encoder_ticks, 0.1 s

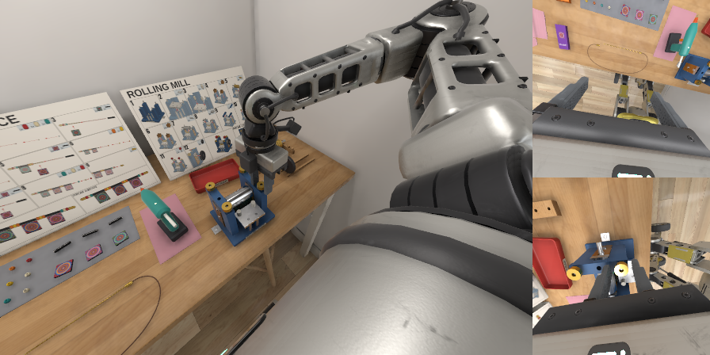R joints 118 61 -123 130 -84 76 148, 336 -233 132, 0 0 -100, -99 -11 0, 36. L joints 136 51 -102 111 -54 103 -119, 342 207 352, 0 0 -100, 0 -100 0, 110. Torso joints 389. Base. Head -40 46. Camera 102 -52 463, 53 -45 -72, -64 -77 0
3396,2744,651,3523,1089,2913,3728,36,3599,2631,888,3312,1430,3215,693,110,389,0,0,2048,1592,2572

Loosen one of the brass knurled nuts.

3379,2749,670,3523,1084,2922,3462,0,3599,2631,888,3312,1430,3215,693,110,389,0,0,2048,1593,2572
